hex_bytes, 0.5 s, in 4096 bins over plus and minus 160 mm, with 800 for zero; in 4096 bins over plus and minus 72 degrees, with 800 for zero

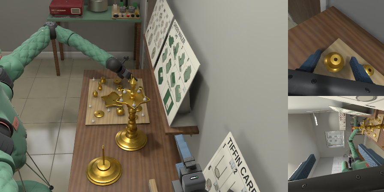R 123 553 499, -20 -7 98, 14 99 9, 110. L -26 1036 1603, 56 71 44, 62 0 -79, 74. Camera 1087, 3 59 80, 100 -5 0

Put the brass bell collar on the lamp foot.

7FF8007FF80080080000073A8098C380080080053C
